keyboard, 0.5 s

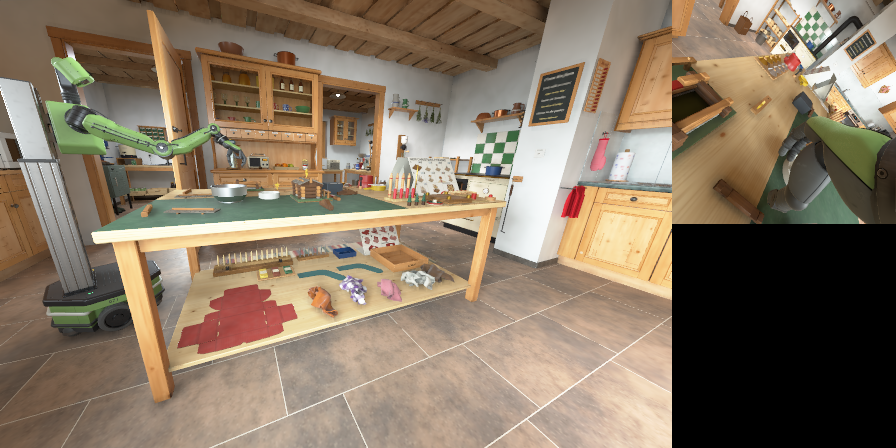R -624 36 1459, 10 97 -21, 90 -1 43, 50, tips 14 14 124, 24 79 125, 7 79 125, -10 40 66. Base. Camera 988, 1 27 96, 100 -2 0

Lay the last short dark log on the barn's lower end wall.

> d4 f53 s12 k1 e1 x1
